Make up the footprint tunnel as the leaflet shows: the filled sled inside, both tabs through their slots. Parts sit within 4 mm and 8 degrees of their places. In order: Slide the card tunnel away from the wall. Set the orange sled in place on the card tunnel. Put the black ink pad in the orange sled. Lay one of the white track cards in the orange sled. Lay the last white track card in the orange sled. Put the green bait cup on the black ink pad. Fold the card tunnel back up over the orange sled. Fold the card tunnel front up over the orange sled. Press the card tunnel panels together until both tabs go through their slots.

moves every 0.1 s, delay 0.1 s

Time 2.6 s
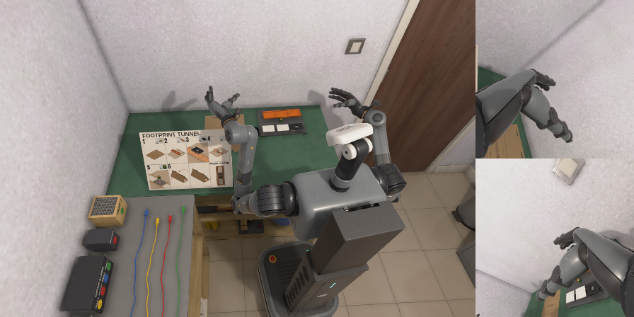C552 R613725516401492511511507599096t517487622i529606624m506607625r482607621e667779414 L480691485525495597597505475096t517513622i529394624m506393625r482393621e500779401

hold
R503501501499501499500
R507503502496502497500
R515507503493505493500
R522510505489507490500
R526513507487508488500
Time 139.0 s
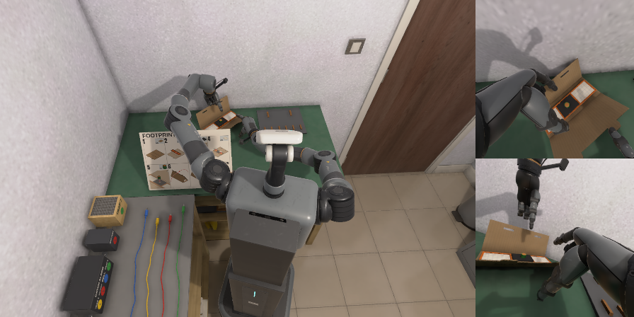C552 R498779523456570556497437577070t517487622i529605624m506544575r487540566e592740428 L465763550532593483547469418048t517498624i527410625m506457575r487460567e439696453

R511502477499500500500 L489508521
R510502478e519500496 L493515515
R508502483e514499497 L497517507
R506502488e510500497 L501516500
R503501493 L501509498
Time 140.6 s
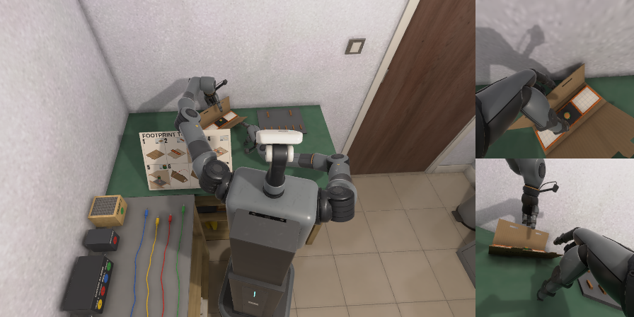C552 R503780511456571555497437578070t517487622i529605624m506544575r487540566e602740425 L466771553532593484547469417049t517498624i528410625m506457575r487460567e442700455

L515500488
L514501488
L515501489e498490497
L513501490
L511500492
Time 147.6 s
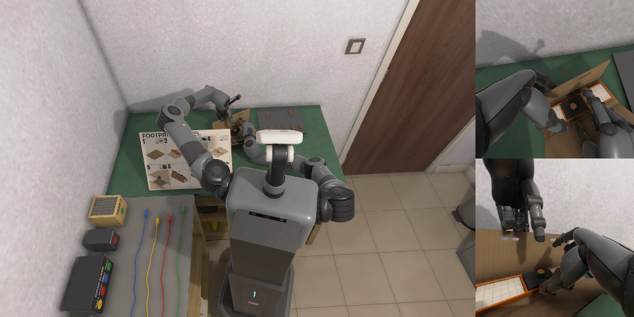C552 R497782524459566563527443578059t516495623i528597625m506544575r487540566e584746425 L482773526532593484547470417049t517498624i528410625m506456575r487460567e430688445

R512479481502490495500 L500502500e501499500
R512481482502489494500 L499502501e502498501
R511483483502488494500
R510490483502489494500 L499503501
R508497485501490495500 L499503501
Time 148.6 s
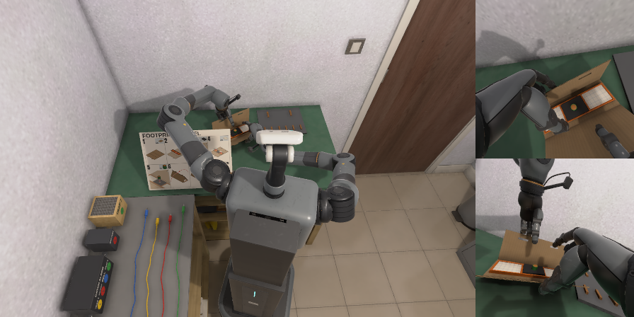C552 R505777509453571553492437577058t516496624i528597625m506544575r487540566e606739424 L482773527532593484547470417049t517498624i528410625m506456574r487460567e431688445

R495506508
R497503505
L500503500
hold
hold
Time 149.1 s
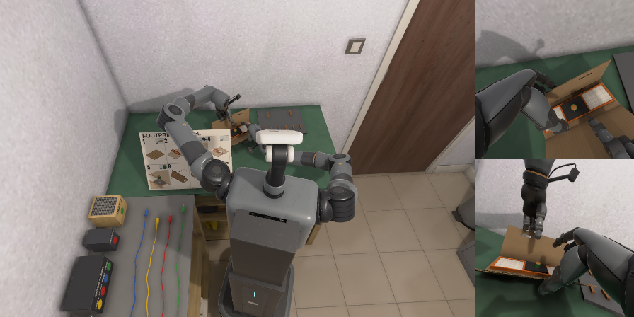C552 R503779511452571552491437577058t516496624i528597625m506544575r487540566e603739425 L482773527532593484547470417049t517498624i528410625m506456575r487460567e431688445

R499497503 Lm500500501
R498494504
R497492505 L500504500
R496491506
R495491508 L500504499
R495490509
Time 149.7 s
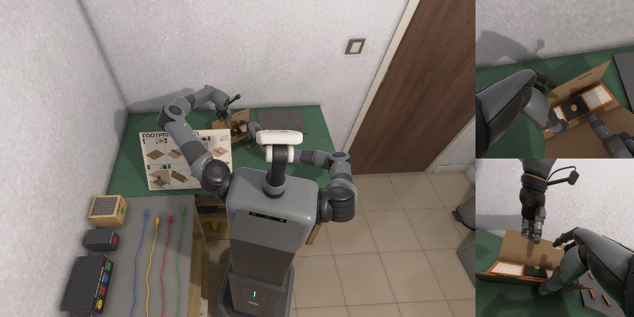C552 R502775514452571552491437577058t516495624i528597625m506544575r487540566e602737426 L482773527532593484548470417049t517498624i528410625m506457575r487460567e431688445

R494490510t501500500
R493491512t501501499
R493493513
R493495513e488493506
R492496513e487494505
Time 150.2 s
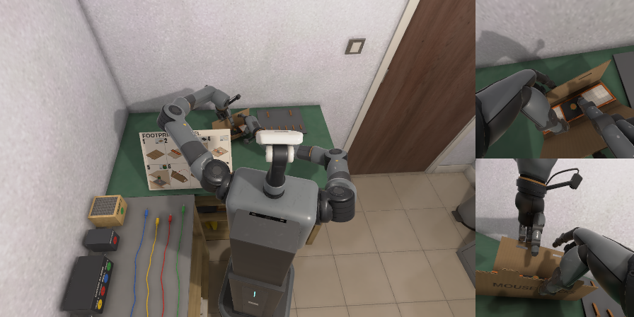C552 R499771520452571552491437577059t517495623i528597625m506544575r487540566e597734429 L482773527532593484547470417049t517498624i528410625m506457575r487460567e431688445

R493497513
R494499511t500501501 Lm500499501
R495499509
R496500507
R497501506t501504501
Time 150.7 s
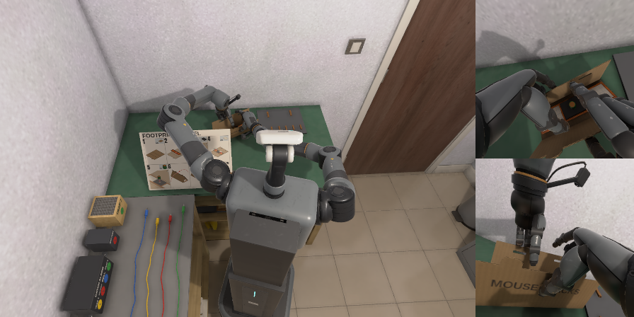C552 R496769525452571552491437577061t516492623i528597625m506544575r487540567e591734430 L482773527532593484547470417049t517498624i528410625m506456575r487460567e431688445

Rt501506502
hold
Rt502508502
Rt502509502
hold
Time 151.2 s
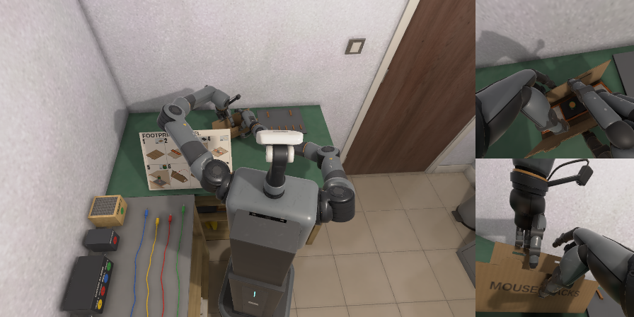C552 R495769526452571552491437577062t516492623i528597625m506544575r487540567e591734430 L482773527532593484547470417049t517498624i528410625m506456575r487460567e431688445

R499502502t502509501
R499503502t502509501
R499505502r500500501
R499505501
R499504501
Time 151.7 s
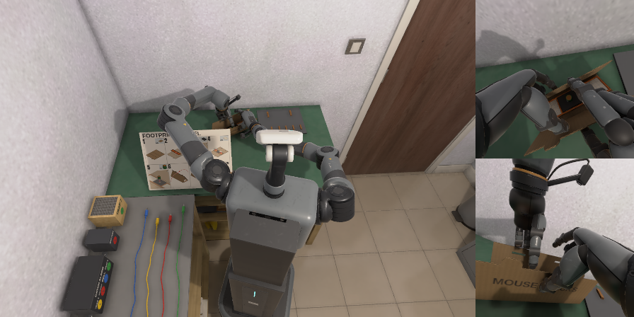C552 R495771527452571552491437577054t518499624i528597625m506544575r487540567e590735430 L482774527532593484547469417049t517498624i528409625m506456576r487460567e431688445

R500504501t500502501 Lm500501499
R499504501t500501501
R498504503t499500500r500500499 Li500502500
R498503503t500499500
R498502503
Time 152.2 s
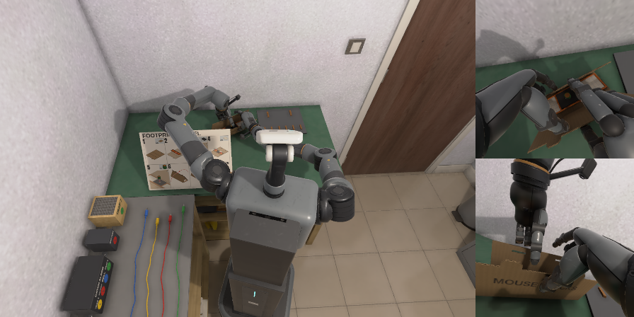C552 R494773528452571552491437577055t517499624i528597625m506544575r487540567e587737430 L482774527532593484547469417049t517498624i528409625m506456575r487460567e431688445

R498502503t500499500
R498501502 Li500502500
hold
R500500501
R500500500t501501500
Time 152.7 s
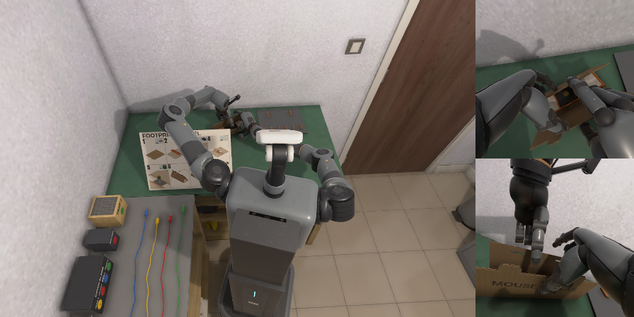C552 R494774529452571552491437577058t517496624i528597625m506544575r487540567e586738430 L482774527532593484547469417048t517498624i527410625m506456575r487460567e431688445

hold
Rt501497500i501504500
R502499498t501491498i501509499 L501500498
R504498496501501500500t501491497 L502500497
R506498494502502501500t501493498 L503499495
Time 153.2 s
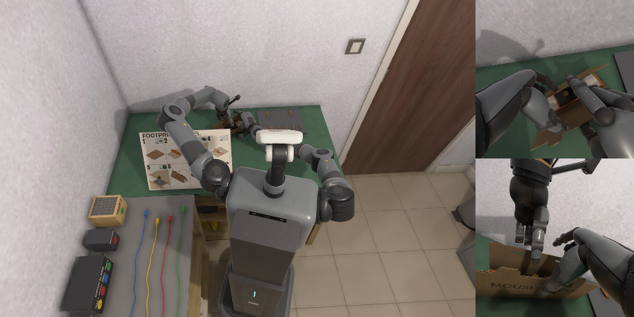C552 R494774529452571552491437577068t517489623i529604624m506544575r487540567e587738429 L482774527532593484547469417048t517498624i527410625m506456575r487460567e431688445

R507498491502502501500t500496499e512500499 L504499494i500501500
R509497489502503501500e514499499 L505499492
R510497489502503502500e515501497 L506500491
R510498488502503502500t500502501 L506499490
R509498487503503501500 L506499490
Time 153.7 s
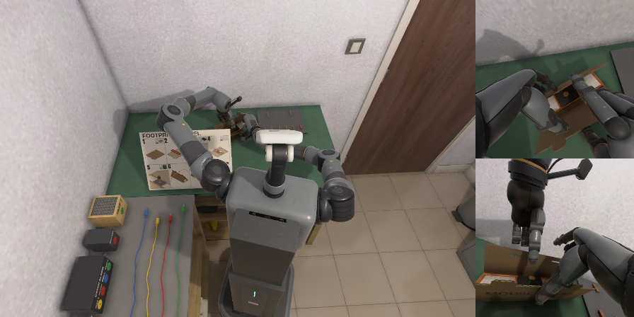C552 R498772523453567557497434575074t517483620i529604624m506544575r487540567e594739428 L484774523532593484547469417048t517498624i527411625m506456575r487460567e430687444

R507498489503502501500t500503501 L505499492
R506497492502502501500t500503501 L504500494i500500501
R501496498 L503500495i500499500
R497495504t500502501 L502500497
R495494508 Li500501500
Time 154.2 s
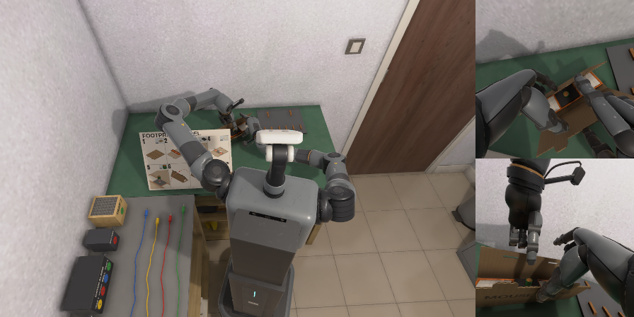C552 R501771520455564562500431572072t517486621i529604624m506544575r487540567e597740427 L486773519532593484547469417049t517498624i528409625m506456575r487460567e429686443

R494494509t500503501 Li500502500
R493495509t501503501
R494497509t501503501
R494498509
R495498508
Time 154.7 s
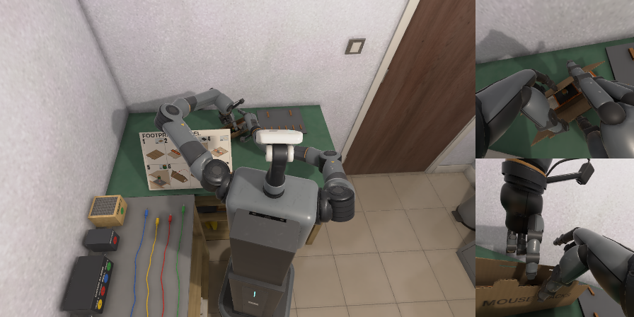C552 R498768525455565561500431573070t517487622i529604624m506544575r487540567e592738428 L486773519532593484547469417049t517498624i528410625m506456575r487460567e429686443

R496498505 Li500502500
R498499504t501502501
hold
R499500501
hold
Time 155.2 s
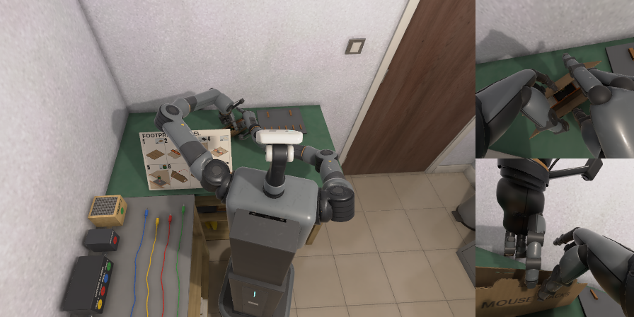C552 R497768527455565561500431572070t517488622i529604624m506544575r487540567e589738429 L486773519532593484547469417048t517498624i527410625m506456575r487460567e429686443

hold
R502501497 L499500501
R504503495e506499500 L498499503
R505505494 L496499505
R506506494 L494498507
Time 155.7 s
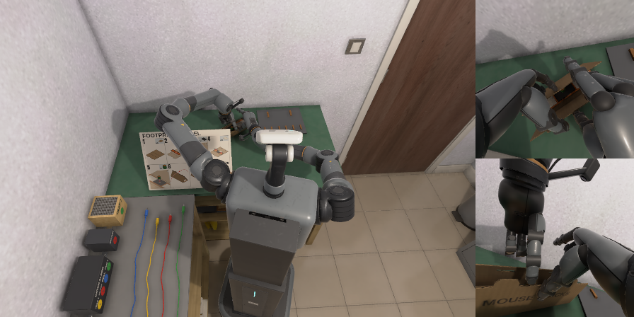C552 R497769526455564562500431572069t517488622i529604624m506544575r487540567e591738429 L486773520532593484547469417048t517498624i527411625m506456575r487460567e429686443

R506508493t500501500 L493498508
R505508493 L493498508i500500501
R506507492t500499500 L494498508
R507505492t500499500 L495498507
R507504492 L496499505i500500499
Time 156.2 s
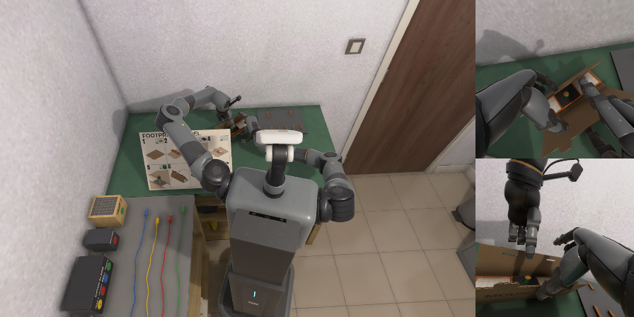C552 R500773522455564562500431572070t517488622i529604624m506544575r487540567e596741426 L482772525532593484547469417048t517498624i527411626m506456575r487460567e430687444

R507503492
R507501491
R506501492e509498498 L501500499i500499500
R506501493
R504501494 L501500499
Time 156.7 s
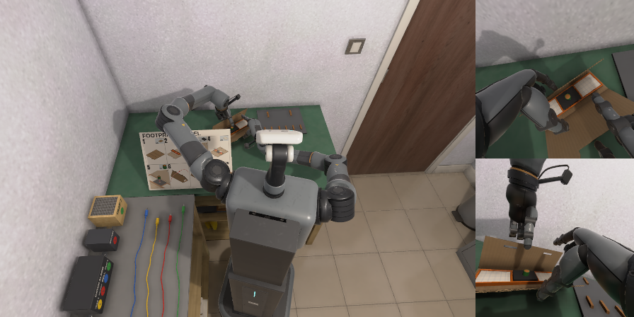C552 R504774517455564562500431572070t517488622i529604624m506544575r487540567e601741425 L482772526532593484547469417049t517498624i528410625m506456575r487460567e430687444

R503502497 L500500500
R501502498 L499499501
R501502499 Li500501501
hold
hold
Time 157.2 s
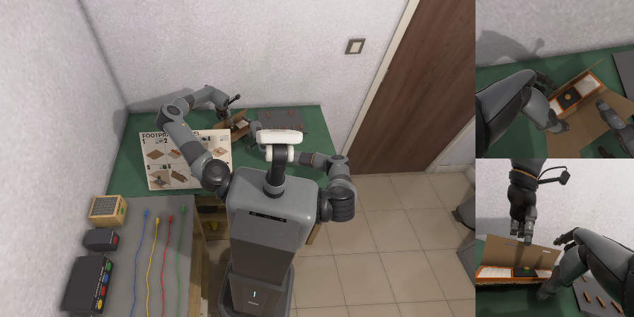C552 R505775516455564562500431572070t517488622i529604624m506544575r487540567e602742424 L482772526532593484547469417049t517498624i528409625m506456575r487460567e430687444

Li500502500
hold
R502501499 L502500498
R504503499 L503500497i500500499
R505504499 L505500496
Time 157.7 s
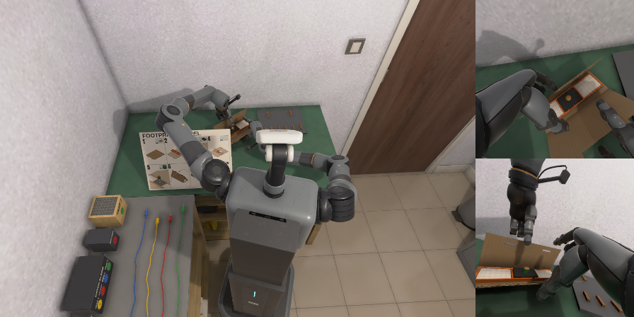C552 R506775516455565561500431572070t517488622i529604624m506544575r487540567e602742424 L482772525532593484547469417048t517498624i527411625m506456575r487460567e430687444

R506504499 L506500495
R505504499 L507500494
R504503499 L507499494
R503502499 L507499494
R502502499 L506500495
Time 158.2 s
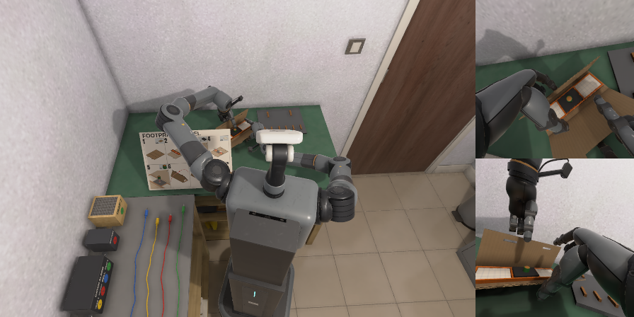C552 R508777515455564562500431572070t517488622i529604624m506544575r487540567e604743423 L486772522532593484547469417048t517498624i527410624m506456575r487460567e430686444

L505500496i500500501
L504500497
hold
hold
hold
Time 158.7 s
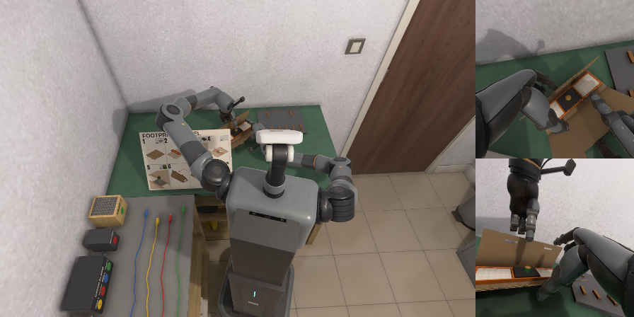C552 R508778515455564561500431572070t517487622i529604624m506544575r487540567e604743423 L487772521532593484547469417049t517498624i528410625m506456575r487460567e430686444

R501499500 L498500502
R502499501 L496501504
R503499502 L495500506
R504500503 L494499508
R505500503 L495499508
R506499503 L496499508
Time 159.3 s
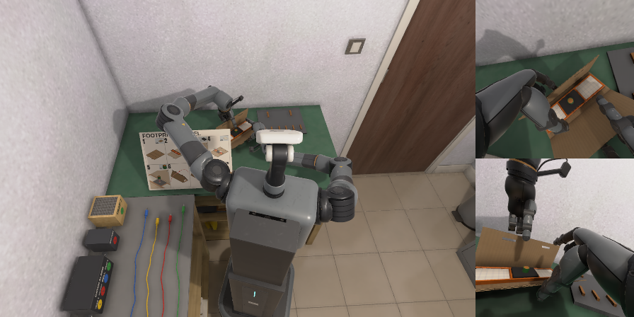C552 R510778516455565561500431572070t517487622i529604624m506544575r487540567e605743422 L485772524532593483547469418048t517498624i527410625m506456575r487460567e430687444

R506499503 L497499507
R505500503e502496502 L498500507
R503500502 L499500505
R502499501 L499500504
hold
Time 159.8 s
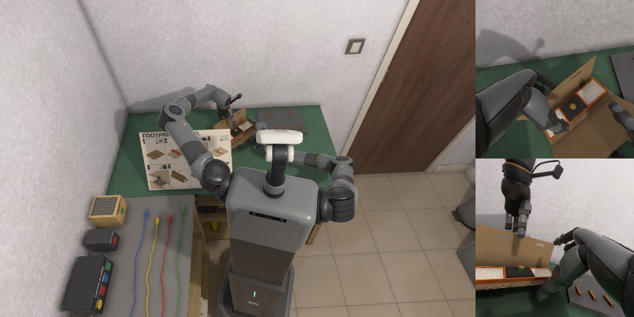C552 R512777517455565561500431572070t517487622i529604624m506544575r487540567e606741423 L484772528532593483547469418048t517498624i527410625m506456575r487460567e432688446

hold
hold
L500500500
L500502500
L500503499
R500500500 L500503499
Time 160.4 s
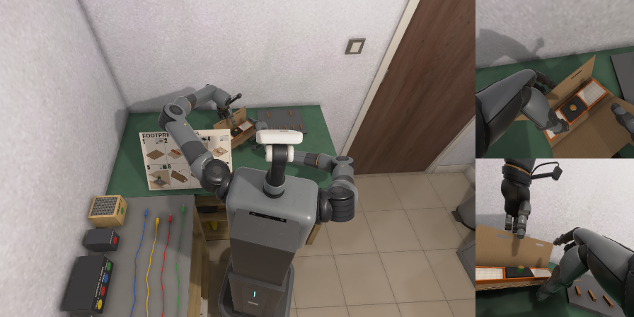C552 R512777517455565561500431572070t517487622i529604624m506544575r487540567e606741423 L483773528532593484547469417048t517498624i527410625m506456575r487460567e432688446

L500502500
L500502500
L500502500
L500503499
Lm500499501
hold
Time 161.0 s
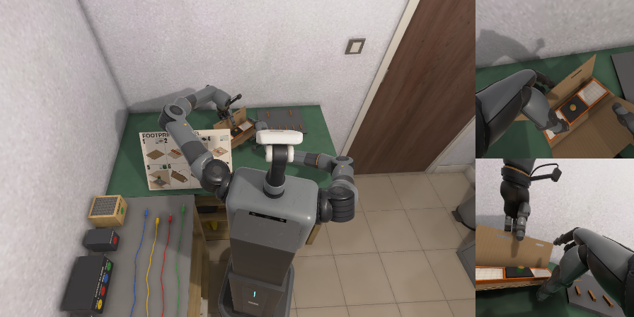C552 R512777517455564562500431572070t517487622i529604624m506544575r487540567e606741423 L483773528532593484547469417048t517498624i527410625m506457574r487460567e432689446

L500503500
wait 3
R499500501 L500504499m500499502
R498497502 L500505499
R497494503 L500505499499500499500
R496493504
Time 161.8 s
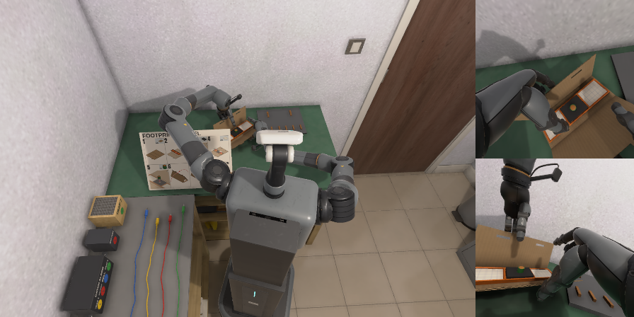C552 R512776518455564562500431572070t517487622i529604624m506544575r487540567e606741423 L483773528532593484547470417049t517498624i527410625m506456574r487460567e432689446

R495492506
R495491507 L500506500
R494492507
R493492508
R493493509
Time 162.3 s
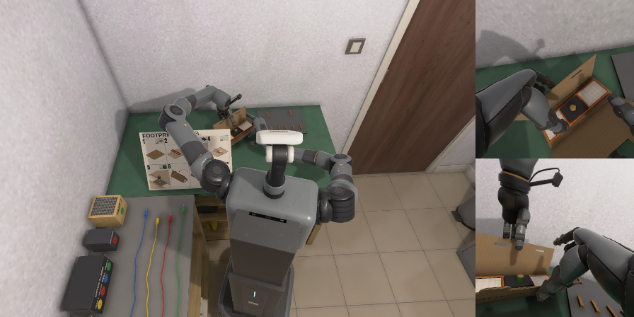C552 R509772521455564562500431572070t517487622i529604624m506544575r487540567e603739425 L483773528532593484547470417049t517498624i527410625m506456574r487460567e432689446

R492494509t500499500 Lm500500503
R492495509
R492495509e490495505
R493496509t500501501e490495505 Lm500499502
R494498507e492497503
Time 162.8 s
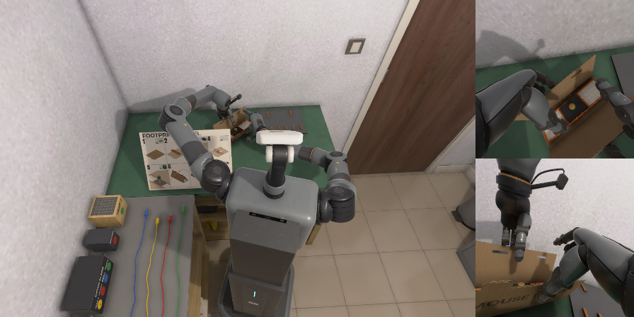C552 R505768525455564562500431572072t517485621i529604624m506544575r487540567e598737428 L483773528532593484547470417048t517498624i527410625m506457575r487460567e432689446

R495499506t501503501
hold
Rt501503501
Rt501503501 Lm500498501
hold
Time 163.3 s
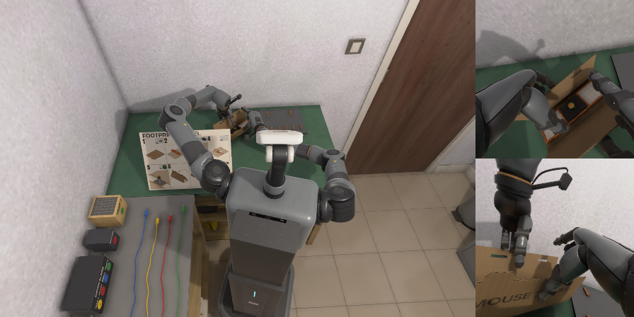C552 R504767527455565561500431572071t517486621i529604624m506544575r487540567e596737428 L483773528532593484547470417048t517498624i527410625m506457575r487460567e432689446

hold
hold
R500502502
R499502503
hold
Rt500502500 Lm500500502
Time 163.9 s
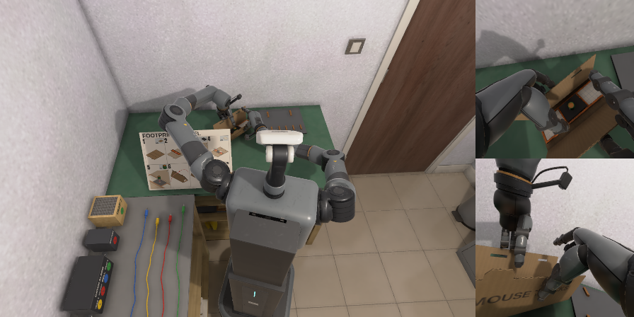C552 R504768527455565561500431572070t517487622i529604624m506544575r487540567e596737428 L483773528532593484547470417049t517498624i527410625m506456574r487460567e432689446

hold
Rt500501499 Lm500500503
R499501502t500498499
R498501504t500495498
R497501505 Lm500499502
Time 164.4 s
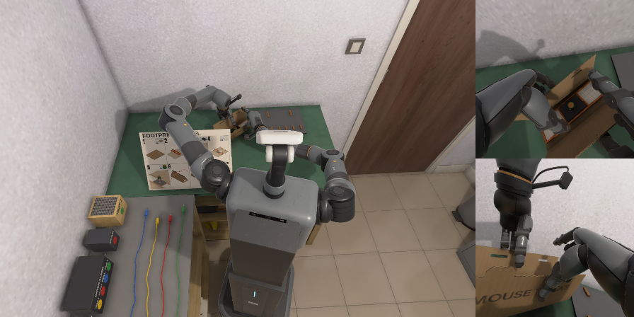C552 R503768527455564562500431572071t517486620i529604624m506544575r487540567e595737428 L483773528532593484547470417048t517498624i527410625m506457575r487460567e432689446

R496501506t500498499
R495502506
R495504505
R495505505
R495507506
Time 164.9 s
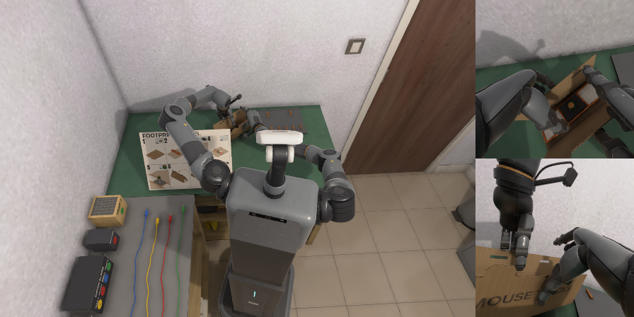C552 R501768530455565562500431572075t516482618i529604624m506544575r487540566e591738429 L483773528532593484547470417048t517498624i527410625m506457575r487460567e432689446

R495507506 Lm500498501
R496507506
R496506505
R496506505 Lm500499502
R496505505
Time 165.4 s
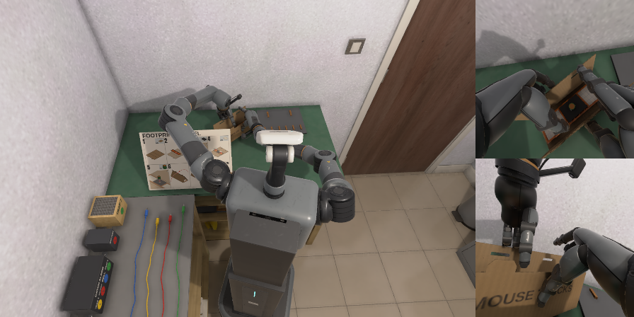C552 R499771532455565561500431573076t516481618i529604624m506544575r487540566e587739429 L483773528532593484547470417049t517498624i527410625m506456574r487460567e432689446

R496504505
R497503504
hold
Lm500500503
hold
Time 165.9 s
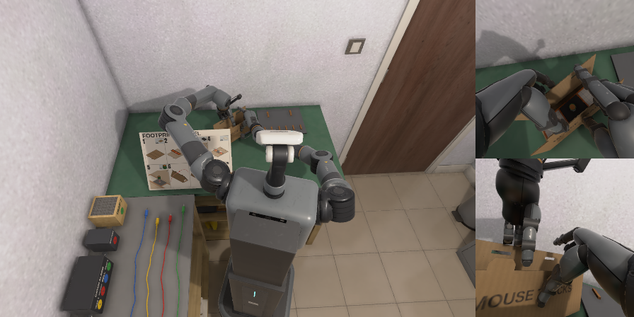C552 R498772533455565561500431573076t516481618i529604624m506544575r487540566e584739429 L483773528532593484547470417049t517498624i527410625m506456575r487460567e432689446

hold
R497502504
R495502506
R494503507t502502501
R494505508
R494507507 Lm500499501
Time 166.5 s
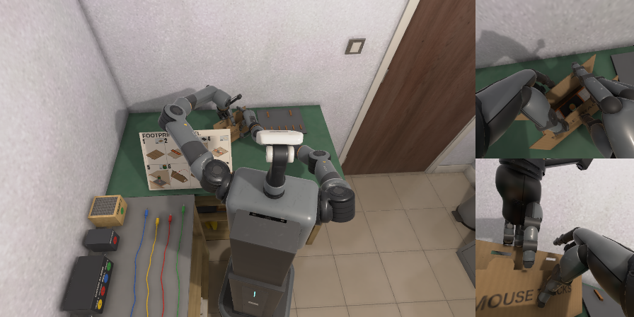C552 R496773535455565561500431573076t516481618i529604624m506544575r487540566e580739429 L483773528532593484547470417048t517498624i527410625m506457575r487460567e432689446

R494507507
R495506506
R495505505
R496504504
R498503504e494495502
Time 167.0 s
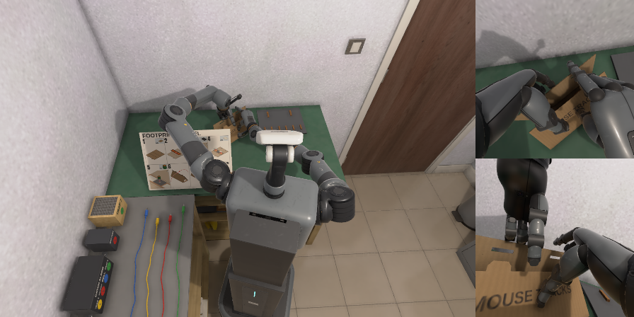C552 R494776538455565561500431573077t517481617i529604624m506544575r487540566e573739429 L483773528532593484547470417048t517498624i527410625m506456575r487460567e432689446

R500501501 Le501499500
R503498499
R505497496 Lm500499502
R506496494t500502501
R508497493
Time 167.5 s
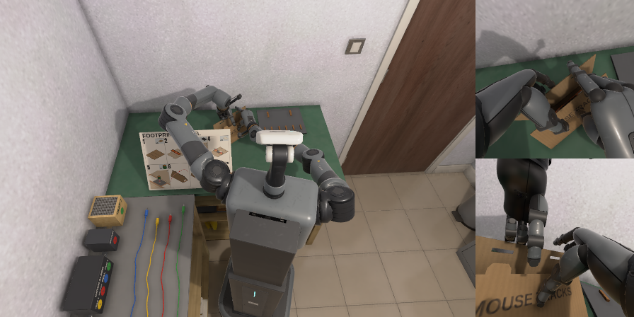C552 R495775536455565561500431573076t517482618i529604624m506544575r487540566e578738430 L483773528532593484547470417048t517498624i527410625m506456575r487460567e432688446

R509497492
R509496492
R508496492
R508496493
R507495493t500501501
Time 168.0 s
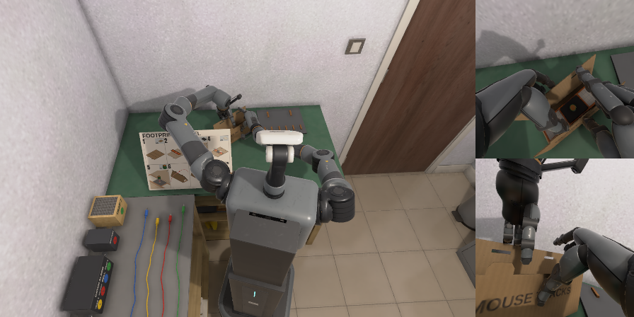C552 R500772531455565562500431572075t517482618i529604624m506544575r487540566e589738429 L483773528532593484547470417048t517498624i527410625m506456575r487460567e432688446

R506495494
R504495496
R502495499
R500495501t499500500
R499497502
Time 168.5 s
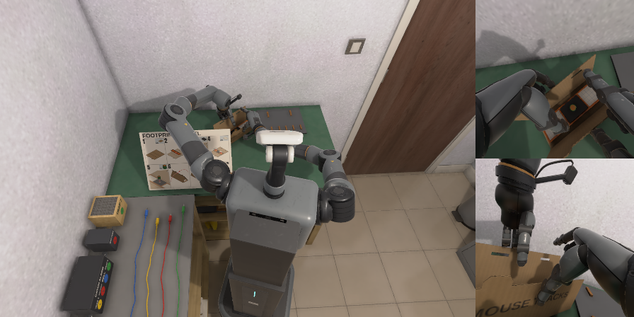C552 R502769529455564562500431572075t517483619i529604624m506544575r487540566e593737429 L483773528532593484547470417048t517498624i527410625m506456575r487460567e432688446

Lm500499503
hold
hold
R498500503t501501500 Lm500499502
R496500506
R493500508
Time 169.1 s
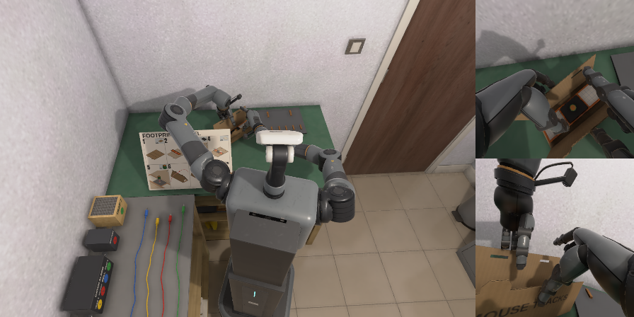C552 R501768529455564562500431572075t516482618i529604624m506544575r487540566e592737429 L483773528532593485547470417048t517498624i527410625m506456575r487460567e432688446

R492501509
R492501509
R492502509
R492503509
R492503509
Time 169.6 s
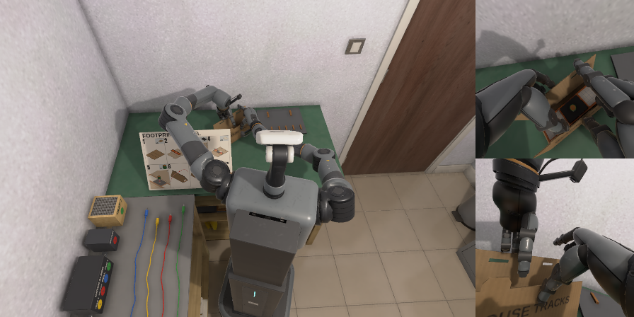C552 R497768534455565561500431572075t516482618i529604624m506544575r487540566e584737430 L483773528532593485547470417048t517498624i527410625m506456575r487460567e432688446

R493504508 L500504499
R495504507t501501501 L500503499
R496504505 L501501498m500499501
R496503504 L503500496
R498502503 L504499495i500501499
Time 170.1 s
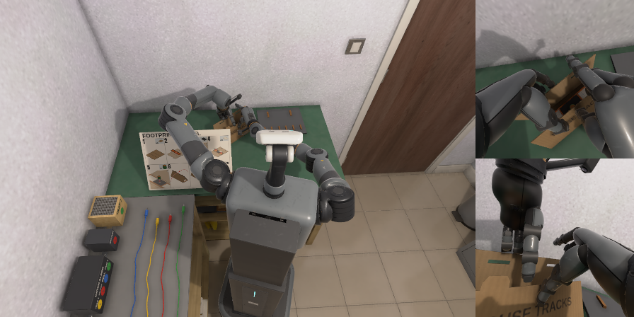C552 R495770537455565561500431573075t517482618i529604624m506544575r487540566e578738430 L484773528532593484547469417049t517498624i528409625m506456576r487460567e432688446

R498501502 L505498495
R498501501 L505497495m500500499
R499502501 L505498495m500501499
Rt500501500 L505499495
L504500496
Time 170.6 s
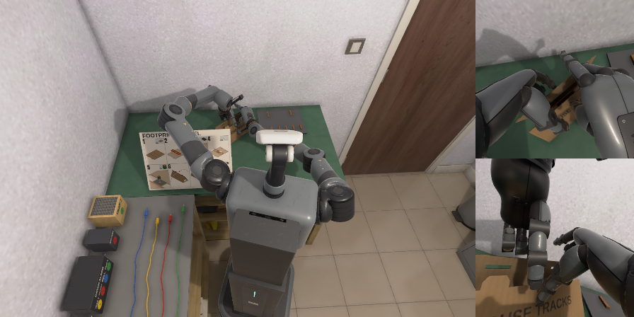C552 R494771538455565561500431573075t517483619i529604624m506544575r487540566e576738430 L486772525533593483547469418049t517498624i528410624m506456575r487460567e431687445

L503500497i500501501
Rt499500500 L502500497
hold
hold
hold
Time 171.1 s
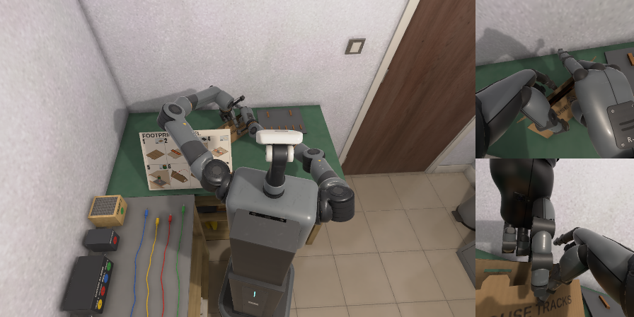C552 R494771538455565561500431573075t516483618i529604624m506544575r487540566e576738430 L487772523533593483547469418049t517498624i528410625m506456575r487460567e431686445

hold
hold
R500499499
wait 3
L501501499
R499501500 L502501498
L503501498
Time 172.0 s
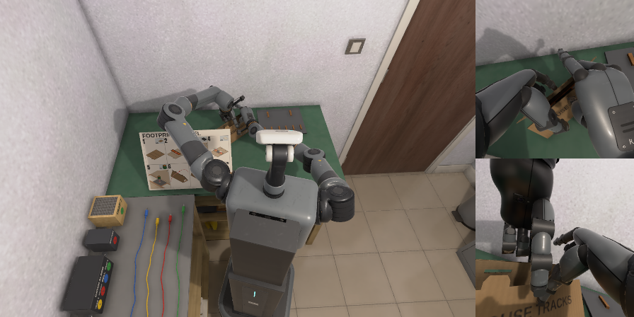C552 R494771538455565561500431573075t516482618i529604624m506544575r487540566e576738430 L487772523533593483547469418049t517498624i528410625m506456575r487460567e431687445

R499501501 L503501498i500502499
R498502502t501501501
hold
R499501501 L500501499
R499501501 L501501499
